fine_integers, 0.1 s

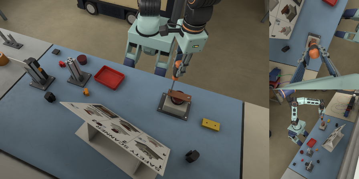R 394 243 1096, 0 1 -100, -85 -53 0, 31. Base. Camera 828 237 1573, -49 -20 -84, -37 93 0
39404,24319,109615,-27439,15171,37,3133,0,0,0

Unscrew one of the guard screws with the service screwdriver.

39544,24288,109315,-30317,8282,-115,0,-10,-3,0
